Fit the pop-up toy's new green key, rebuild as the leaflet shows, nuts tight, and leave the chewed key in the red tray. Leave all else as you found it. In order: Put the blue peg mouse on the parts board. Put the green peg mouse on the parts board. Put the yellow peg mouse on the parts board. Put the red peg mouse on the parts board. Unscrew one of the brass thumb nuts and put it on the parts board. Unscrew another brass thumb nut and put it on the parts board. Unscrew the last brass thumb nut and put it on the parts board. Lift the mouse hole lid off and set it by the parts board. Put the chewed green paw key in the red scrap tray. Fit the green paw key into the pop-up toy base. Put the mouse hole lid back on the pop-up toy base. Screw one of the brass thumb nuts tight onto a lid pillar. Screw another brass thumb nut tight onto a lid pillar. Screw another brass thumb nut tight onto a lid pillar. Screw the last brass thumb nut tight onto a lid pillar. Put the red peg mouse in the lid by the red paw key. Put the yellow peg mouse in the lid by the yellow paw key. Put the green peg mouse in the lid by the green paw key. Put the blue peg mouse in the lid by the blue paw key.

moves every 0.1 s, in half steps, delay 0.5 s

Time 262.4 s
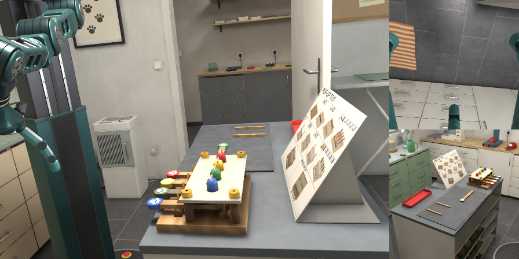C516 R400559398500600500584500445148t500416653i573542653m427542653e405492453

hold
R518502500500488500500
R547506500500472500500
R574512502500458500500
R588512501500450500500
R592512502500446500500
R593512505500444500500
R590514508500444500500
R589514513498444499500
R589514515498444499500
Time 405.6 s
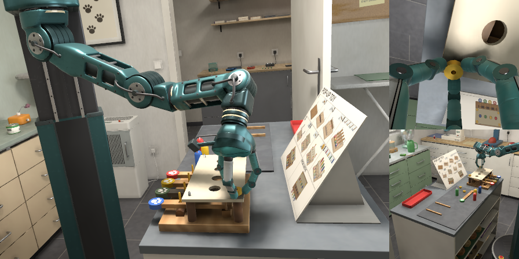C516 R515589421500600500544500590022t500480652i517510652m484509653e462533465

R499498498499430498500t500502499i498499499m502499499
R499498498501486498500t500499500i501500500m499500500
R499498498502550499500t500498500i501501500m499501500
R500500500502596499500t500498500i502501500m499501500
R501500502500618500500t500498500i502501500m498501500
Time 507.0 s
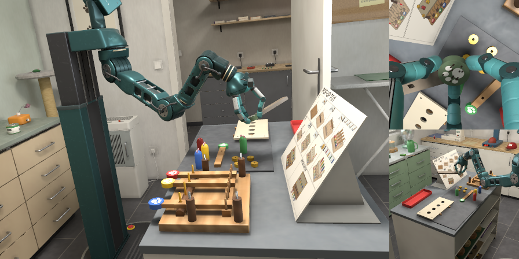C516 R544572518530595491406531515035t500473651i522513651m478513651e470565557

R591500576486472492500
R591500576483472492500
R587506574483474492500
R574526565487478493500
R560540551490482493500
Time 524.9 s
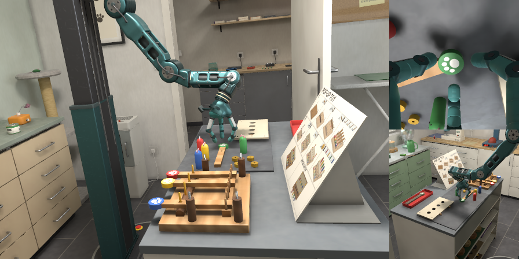C516 R518604566500600501589500546052t500465652i530517652m471517652e472533592

R500528496
R500524500
R498520501t500502500i499499500m502499500
R500512500t500507500i494496500m507496500
Rt500511500i491495500m509495500
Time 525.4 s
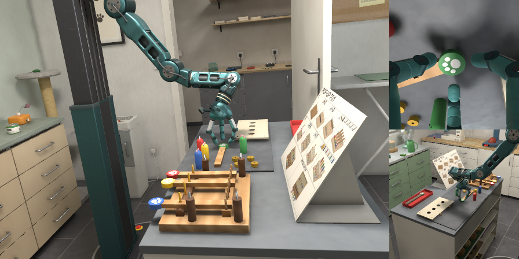C516 R519606565500600500589500547052t500465652i530517652m471517652e473532591

Rt500502499i497498499m504498499
Rt500506498i491495497m511494496
Rt500511495i484491493m517490492
Rt500515495i481489492m520489491
Ri482489492
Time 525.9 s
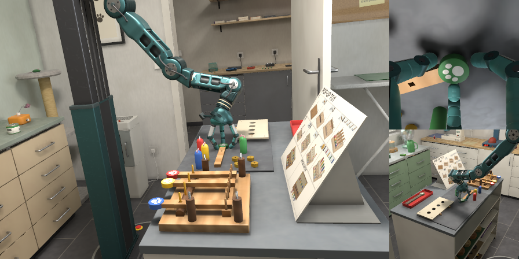C516 R519611565500600500588500547048t500468652i529516652m472516652e475530590

hold
R498500501499500498500
R498484501496500489500
R498464501491500480500
R504442488486510467500
R513422472480520456500
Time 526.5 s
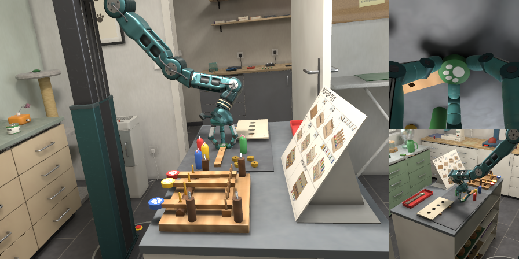C516 R519612565500600500588500547035t500474651i523513651m478513651e476530590

R524420449480534456500
R532432431482546462500
R537444414485554465500
R534450407488556466500
R524452404489558470500
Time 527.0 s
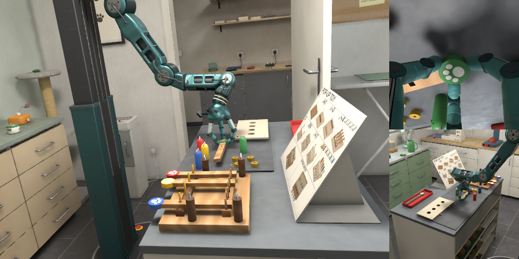C516 R520605564514599494589491545035t500474651i523513651m478513651e464537594

R516452405491560476500
R507450404491560476500
R500452402491560476500
R490452404493562475500
R484452404493564475500
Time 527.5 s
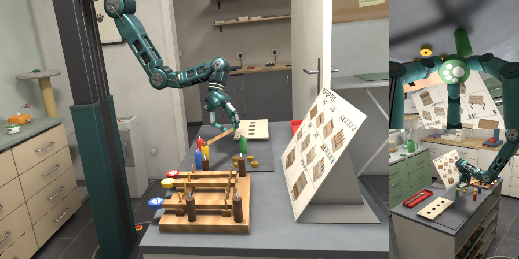C516 R527588547537588469593466515035t500474651i523513651m478513651e461538590

R474452405493566475500
R466454408494566477500
R458454409493570475500
R450456412493572475500
R442458417492574473500
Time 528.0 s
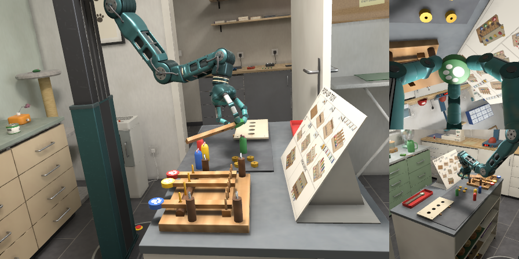C516 R529574518531574441575443467035t500474651i523513651m478513651e468532580

R435458422491576469500
R427462429492580467500
R422464433491584465500
R417468437492590462500
R413472445492594460500
